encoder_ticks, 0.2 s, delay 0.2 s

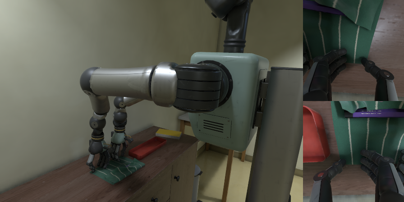R joints 83 7 -115 59 -64 7 52, 607 -73 818, 0 0 -100, -6 100 0, 35, tips 0 -28 145, 23 26 146, 0 25 147, -23 25 147. L joints 89 6 -127 64 -55 14 67, 607 80 818, 1 0 -100, -6 100 0, 36, tips 0 28 145, 23 -25 146, 0 -25 147, -23 -26 147. Torso joints 783. Base. Camera -110 682 1359, 55 -81 -21, -82 -57 5
2998,2125,740,2717,1317,2132,2638,35,0,-28,145,23,26,146,0,25,147,-23,25,147,3064,2113,598,2776,1427,2213,2807,36,0,28,145,23,-25,146,0,-25,147,-23,-26,147,783,0,0,2048

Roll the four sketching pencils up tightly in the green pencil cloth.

2994,2121,742,2716,1317,2132,2642,8,0,-10,140,23,15,144,0,16,144,-23,14,144,3060,2105,599,2774,1425,2208,2812,9,0,11,139,23,-17,144,0,-16,144,-23,-16,145,782,0,0,2048
